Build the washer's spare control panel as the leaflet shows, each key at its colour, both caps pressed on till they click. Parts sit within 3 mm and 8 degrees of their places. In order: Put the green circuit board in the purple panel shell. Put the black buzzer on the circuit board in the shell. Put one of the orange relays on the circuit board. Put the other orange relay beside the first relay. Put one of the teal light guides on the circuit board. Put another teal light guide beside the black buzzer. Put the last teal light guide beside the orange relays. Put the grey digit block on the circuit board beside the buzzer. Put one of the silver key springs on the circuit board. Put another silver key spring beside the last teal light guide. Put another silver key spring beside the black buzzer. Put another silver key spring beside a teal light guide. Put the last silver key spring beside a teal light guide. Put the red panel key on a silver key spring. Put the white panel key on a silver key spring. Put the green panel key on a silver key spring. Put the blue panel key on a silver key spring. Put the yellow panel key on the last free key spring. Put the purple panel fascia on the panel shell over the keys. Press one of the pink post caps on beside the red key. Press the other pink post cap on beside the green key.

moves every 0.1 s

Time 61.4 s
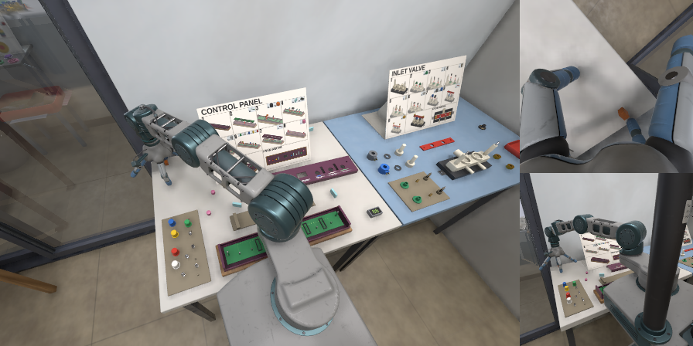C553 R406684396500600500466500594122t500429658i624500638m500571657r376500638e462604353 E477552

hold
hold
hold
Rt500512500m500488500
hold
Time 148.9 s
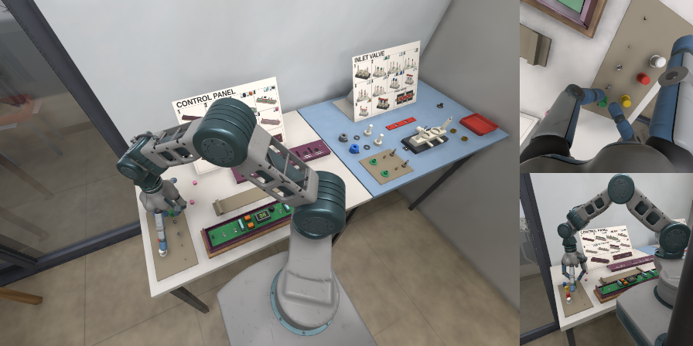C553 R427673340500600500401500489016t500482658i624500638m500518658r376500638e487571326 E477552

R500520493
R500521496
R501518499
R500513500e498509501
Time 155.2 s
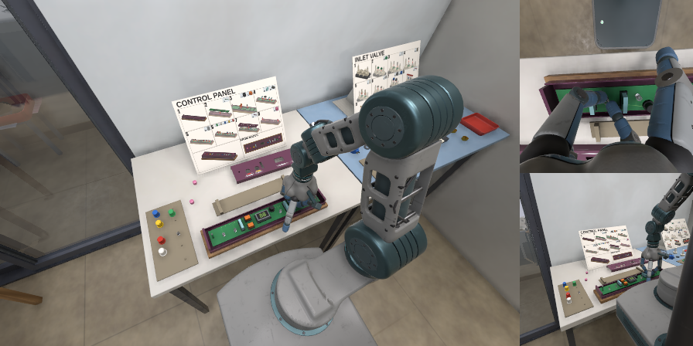C553 R534676351500600500408501540005t500488658i608500650m500512658r385500646e554552314 E477552

R500505500
R500503500
hold
hold
R500500500t500502499m500497499
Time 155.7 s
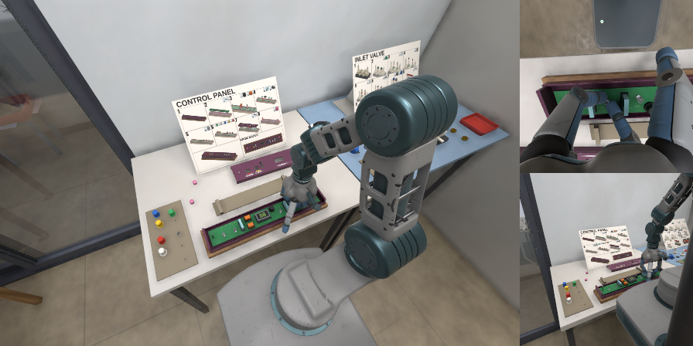C553 R534677351500600500408500540005t500488657i608500650m500512658r385500646e553552315 E477552

R500499500t500500501m500501500
Rt500498500m500502500
Rt500496500m500504500
Rt500495499m500504499
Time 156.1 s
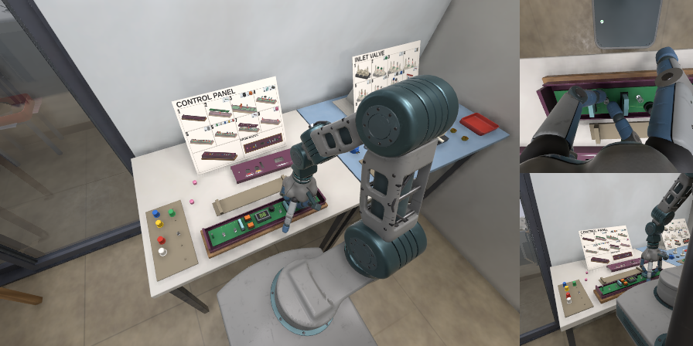C553 R534677351500600500408501540011t500485658i608500650m500515658r385500646e553552315 E477552

Ri503500498r498500499
R500499500i509500494m500502500r495500496
R498491500i511500492r494500495
R496480499i512500491r494500495
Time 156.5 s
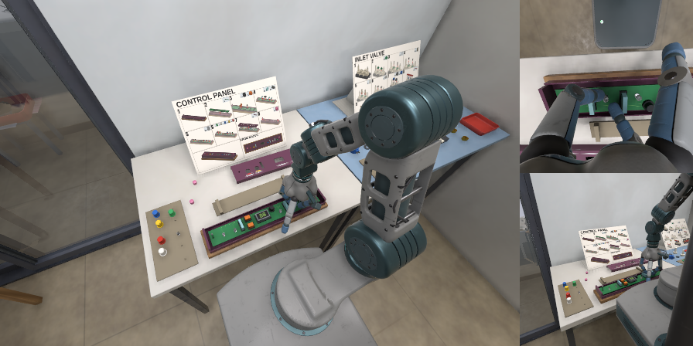C553 R533674351500600500408500540016t500482657i616500645m500518658r381500643e554552314 E477552

R483474496500497500500r495500495
R467475493500494500500i506500495
R454485491500492500500
R449496489500491500500e480503505
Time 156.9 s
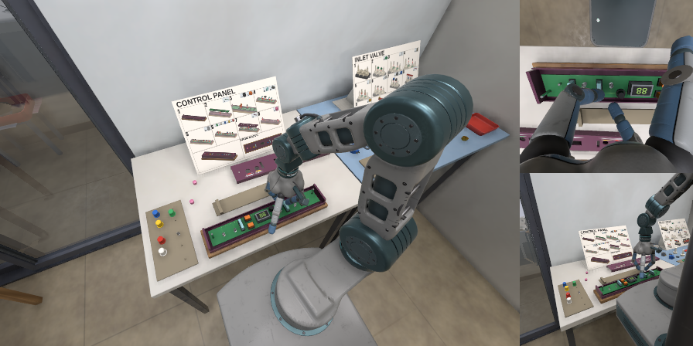C553 R519666348500600500405500532016t500482657i623500639m500518658r377500639e553549309 E477552

R447502488499490500500r499500499
R446502487499490500500
R444502488500490501500
R445502488500491501500
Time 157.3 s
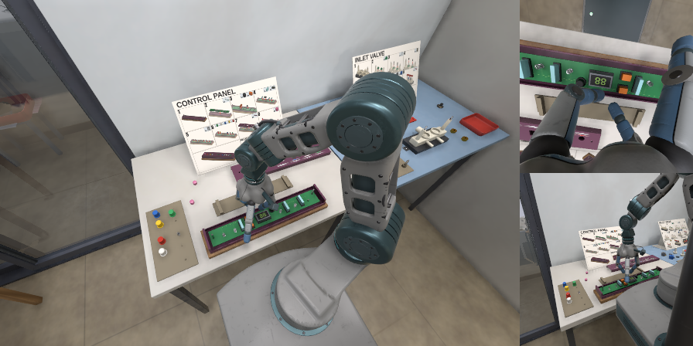C553 R499667343501600500402501519016t500482657i623500639m500518658r376500638e541552313 E477552

R447502487500491501500
R446502488500490500500
R446502489500490500500
R446502488500490501500
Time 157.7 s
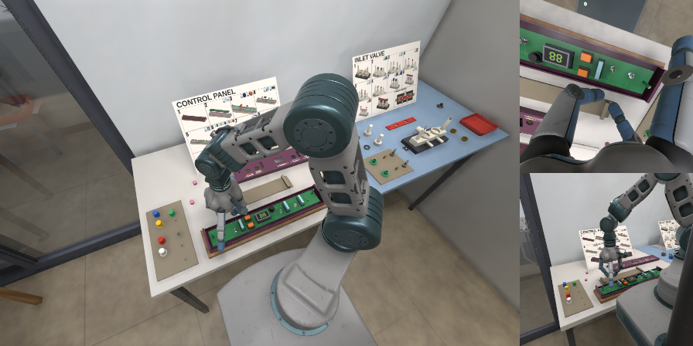C553 R473668337501600500400501504016t500482657i623500639m500518658r376500638e525555318 E477552

R446502488500490501500e464513504
R446502488500490501500
R446502488500491501500
R446502488500491501500
